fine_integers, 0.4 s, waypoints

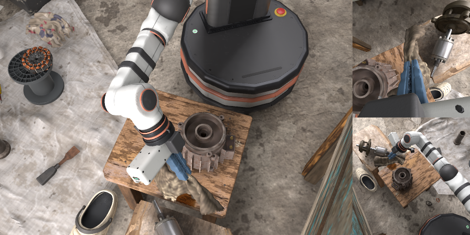R 587 -406 553, 51 30 -80, 68 -71 17, 3. Camera 857 -475 1314, -47 10 -88, 26 97 -3
58678,-40628,55290,-26725,-11550,-9524,291

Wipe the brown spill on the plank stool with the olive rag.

58732,-40600,51763,-26728,-11571,-9526,37
